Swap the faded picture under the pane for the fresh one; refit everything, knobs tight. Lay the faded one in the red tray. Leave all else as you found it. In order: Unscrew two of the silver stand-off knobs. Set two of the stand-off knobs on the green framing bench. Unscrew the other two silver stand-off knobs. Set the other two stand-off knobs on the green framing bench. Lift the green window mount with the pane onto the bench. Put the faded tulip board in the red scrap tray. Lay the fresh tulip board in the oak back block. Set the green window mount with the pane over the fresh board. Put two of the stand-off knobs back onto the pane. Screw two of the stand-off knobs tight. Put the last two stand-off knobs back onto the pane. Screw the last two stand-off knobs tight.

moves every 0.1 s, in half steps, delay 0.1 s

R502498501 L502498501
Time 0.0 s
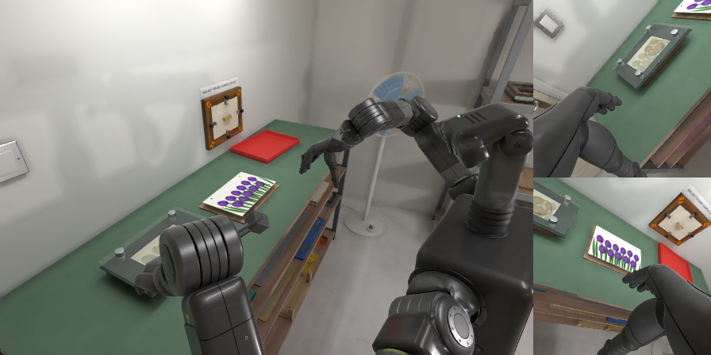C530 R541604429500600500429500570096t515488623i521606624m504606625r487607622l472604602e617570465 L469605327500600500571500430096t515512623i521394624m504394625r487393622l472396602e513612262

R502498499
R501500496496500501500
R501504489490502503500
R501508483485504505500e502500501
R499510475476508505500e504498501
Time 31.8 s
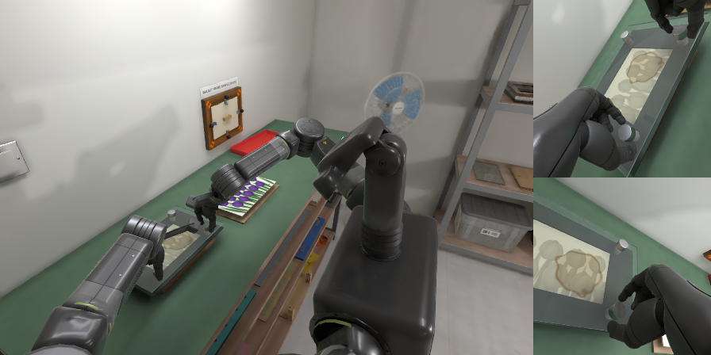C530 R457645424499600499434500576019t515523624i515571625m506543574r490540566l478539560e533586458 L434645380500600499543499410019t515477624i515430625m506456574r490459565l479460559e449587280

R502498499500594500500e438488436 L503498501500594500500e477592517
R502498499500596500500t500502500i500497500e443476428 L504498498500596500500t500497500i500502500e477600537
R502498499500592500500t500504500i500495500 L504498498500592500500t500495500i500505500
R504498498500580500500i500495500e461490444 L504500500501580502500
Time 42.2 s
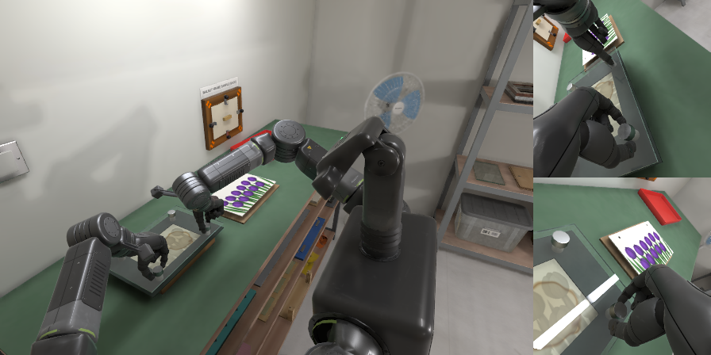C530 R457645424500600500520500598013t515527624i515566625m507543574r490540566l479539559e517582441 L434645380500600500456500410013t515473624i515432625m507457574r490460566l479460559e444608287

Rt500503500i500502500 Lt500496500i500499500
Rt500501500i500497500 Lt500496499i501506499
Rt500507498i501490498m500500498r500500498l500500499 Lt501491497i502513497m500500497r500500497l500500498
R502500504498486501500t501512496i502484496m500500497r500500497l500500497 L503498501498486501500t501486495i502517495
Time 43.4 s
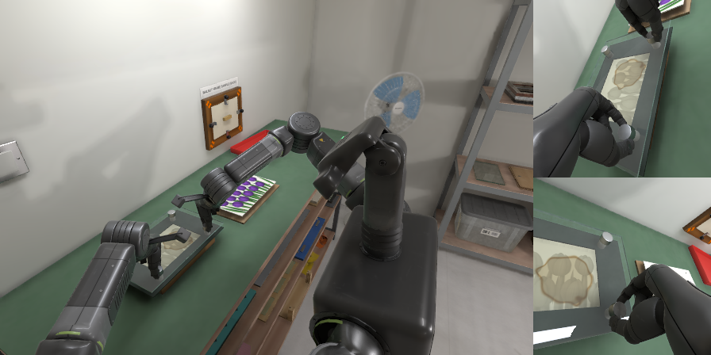C530 R457645424500600500444500583008t515531624i516564625m507543567r490540559l479539554e531580454 L434645380500600499531499405008t515469624i515436625m507456567r490460559l479460554e447599279

R502496499500402500500 L500498500500400500500r499499498e501456552
R502498499498402501500i501486496m500501498r500501499l500501499e560526545 L500498500500400500500
R502498499498402501500 L500496500501400502500m500499498r500499499l500499499
R502498499498404501500 L500496500501404502500
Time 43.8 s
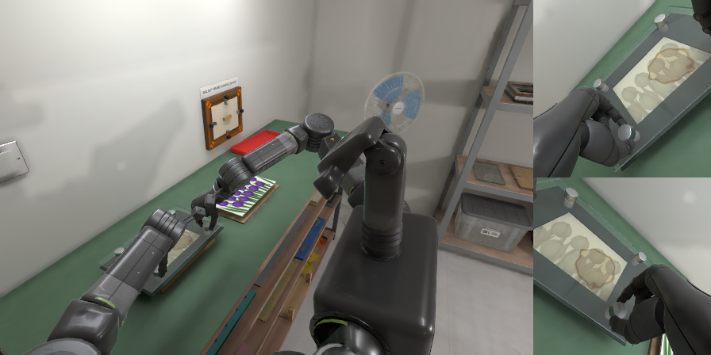C530 R457645424501600500405501531008t515531624i516564625m507544564r490541557l479540552e544584464 L434645380500600499583499445009t515470624i515436625m507456564r490458556l478459552e447590287

R502498499500408500500t502514495m500501499r499501499l500501499e522540524 L500498500500408500500e504480584
R501498497501412502500 L502498499500410500500
R501498497501410502500e489568513 L501496497500408500500
R501498497500406500500e470598507 L502498499500406500500e521478586
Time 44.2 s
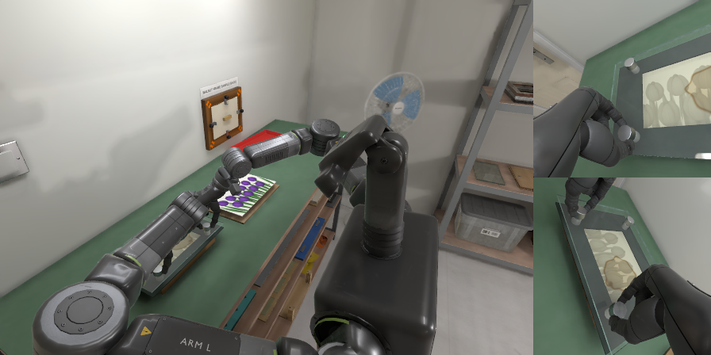C530 R457645424501600500405501470009t516531624i515564625m507545562r490542556l478542551e549591469 L434645380500600500600500505009t514470624i515436625m507455562r490458556l478458551e448586303

R501498497500404500500e454600495 L502498499499408498500e535454586
R503496496500410500500 L501496497500412500500e541450580
R503498496500422500500t500510497i502490497r500501500 L501496497500424500500t503489497i502509498r500499500
R503496496500448500500t500503499i501497499r500501500 L501496497500450500500t501497499i500503499r500499500
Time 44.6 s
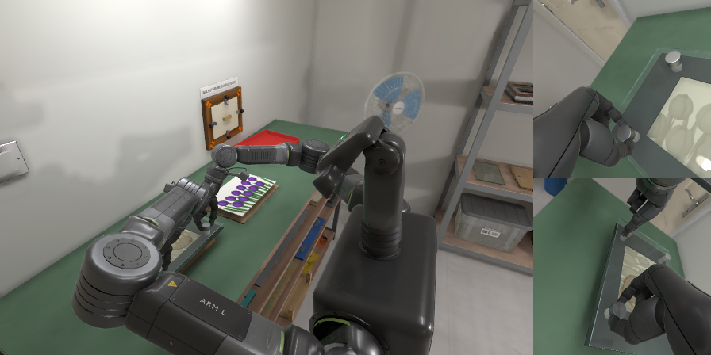C530 R457645425500600499441500419009t517531624i515564625m507545562r490542556l478542551e542607468 L434645380500600499578500563009t514470624i515436625m507455562r490458556l478458551e454580319

R503496496500472500500t500499500i500501500r500499500 L501498497502474499500t500501500i500499500r500501500e504506520
Rt500499500r500499500 Lt500501500r500501500
R503496496503506501500t500498500i500501500 L503496496500506500500t500502500i500498500
R501498497503534501500t500498500i500502500 L501498497500534500500t501502500i500498500
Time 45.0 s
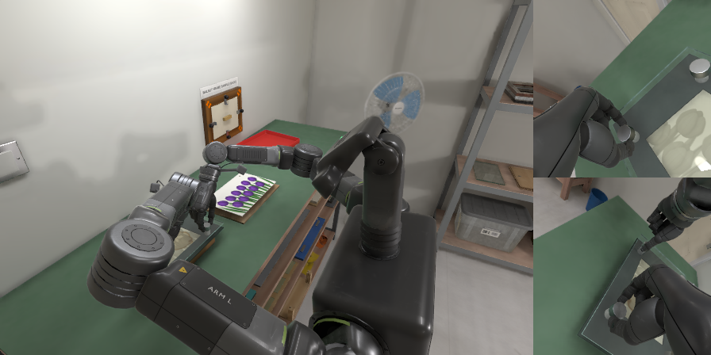C530 R457645424500600499462499407012t517529624i515565625m507545562r490542556l478542551e537609466 L434645380500600500561500579012t513472624i515434625m507455562r491458556l478458551e455579324

R500498500502562499500t500496500i500504500 L501498497500562500500t501503500i500497500
R502498499500582500500t500497500m500500501r500500501l500500501e551470523 L501498497500582500500t501504500m500501502r500500502l500501501e491484441
R501498497500592500500t499498500m500499505r500500503l500499504 L501496497500592500500m500501506r500500504l500501503
R501496497501596502500t499499500i500501500m500498507r500499503l501497504 L501498497500596500500i500499500m500501509r500501503l500501503
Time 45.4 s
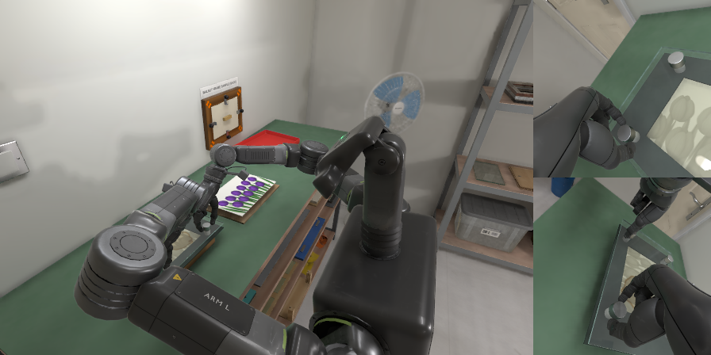C530 R457645425501600500432501426017t517525624i515569625m507545562r490542556l478542551e544606469 L434645380500600500585500553017t514475624i515431625m507456563r491458557l478459551e454577317

R501498497500596500500m500498508r500499506l501498505 L501498497502596499500i500499500r500501506l501501506e486502415
R500498496498596501500t499499500m499500506r500499505l500500503e500452491 L501500497502594499500m499500505
R501498497498598501500r500500504l500500503 L501498497502596499500r499500504l501501504
R501496497501598502500m500500502r500500502e469454476 L501498497500596500500
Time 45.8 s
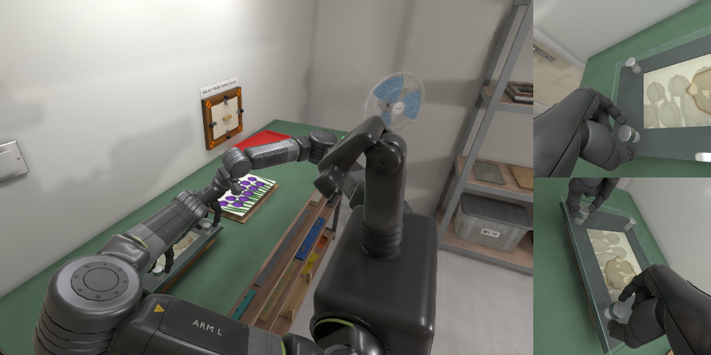C530 R457645425501600500402501482018t516524624i515570625m507543572r490540563l478539557e548597470 L434644380501600499600499491018t515477624i515430625m507457572r491460563l479460558e452577301

R499496498500596500500m500500502r500500502l501500502 L501498497500594500500m500499501r500500502
R499496498500596500500r500500502 L501498497500596500500e498526428
R500498500500596500500e434470454 L501498497502594499500
R502498499502592499500 L500496500503590501500m500500501
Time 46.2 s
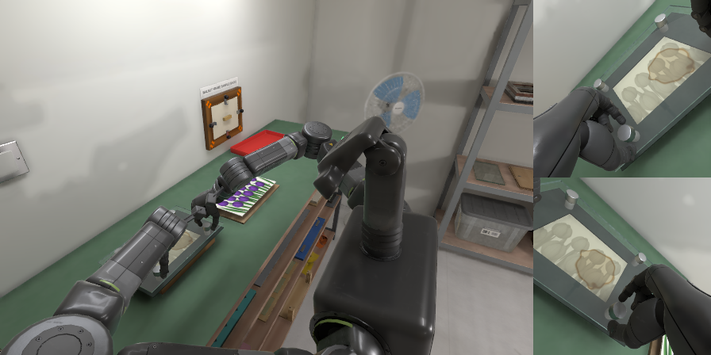C530 R457645424500600499411500546018t515524624i515570625m506543574r490540565l479539559e541590464 L434645380500600499573499432019t515477624i515430625m506456574r490460566l479461559e450583285

R502496499502590499500 L502498499502586499500
R502500499499588498500 L502500499500586500500e483570489
R502500499499590498500e439488442 L501498502500590500500e478590505
R504500498499592498500e443466428 L500498500500594500500e476604527
